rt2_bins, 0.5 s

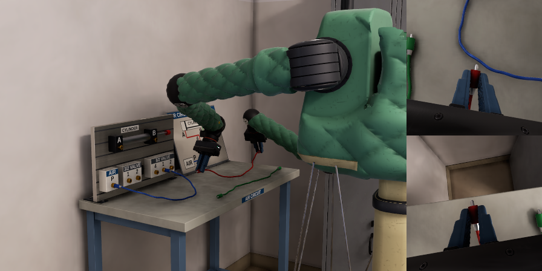R 713 -827 885, 2 -50 -87, -100 -2 0, 13. L 736 -270 891, 8 49 -87, 99 -14 1, 13. Base. Camera -377 1593 1381, 50 -85 -16, -86 -51 0

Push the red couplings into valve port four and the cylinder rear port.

0 137 212 162 131 126 178 254 141 167 166 126 126 78 255 128 128 128
